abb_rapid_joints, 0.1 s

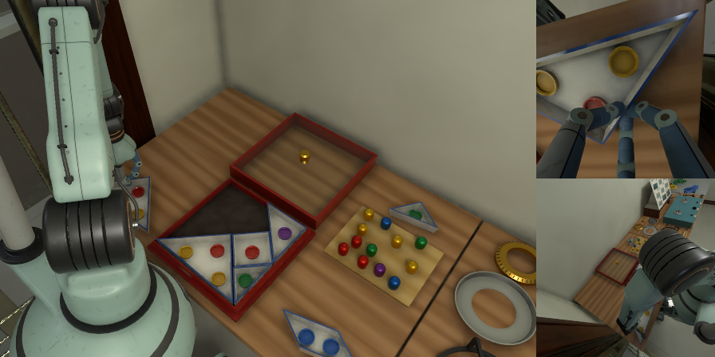R joints -55 41 116 -17 23 22, 209 345 27, -4 -6 -100, 66 74 -7, 0, tips 0 -9 146, 5 4 146, -5 4 146. Torso joints 276. Base. Camera -145 -466 920, 50 43 -75, 64 -77 -1
MoveAbsJ [-54.7,41.2,116.5,-16.7,22.9,22.1], vmax, fine, tool0;
g_MoveTo 0.0;
Set_thumb [0.0,-9.3,146.3];
Set_index [5.5,4.0,145.7];
Set_middle [-4.8,3.9,145.8];
Set_torso [275.7];
Set_base [0.0,0.0,0.0];

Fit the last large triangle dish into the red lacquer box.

MoveAbsJ [-54.2,41.9,111.0,-9.2,34.0,14.4], vmax, fine, tool0;
g_MoveTo 34.8;
Set_thumb [0.0,17.7,126.9];
Set_index [-25.5,-14.0,116.8];
Set_middle [25.6,-15.0,116.3];
Set_base [-0.1,0.0,0.0];
